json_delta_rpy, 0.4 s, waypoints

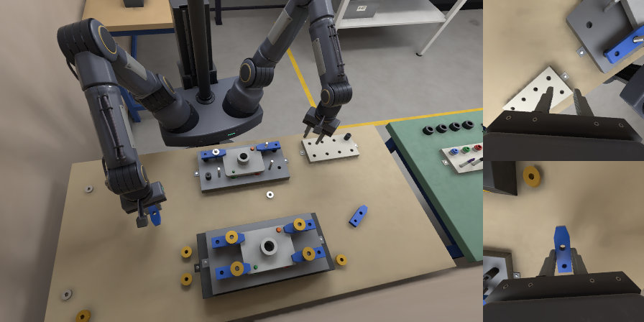R 459 -300 91, 0 0 -100, 6 -100 0, 28. L 379 313 113, 0 -1 -100, -80 -59 1, 40. Base. Camera 769 -155 833, -45 21 -87, 34 94 6

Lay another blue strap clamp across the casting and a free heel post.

{"right": {"position": {"x": -24.0, "y": 72.5, "z": 16.1}, "rotation": {"roll": 0.3, "pitch": 0.1, "yaw": 25.2}, "grip": 0.00}, "left": {"position": {"x": -0.2, "y": 144.3, "z": -11.1}, "rotation": {"roll": 0.2, "pitch": 0.0, "yaw": 0.0}}, "base": {"forward": 0.1, "left": -0.1, "turn_left": 0.0}}
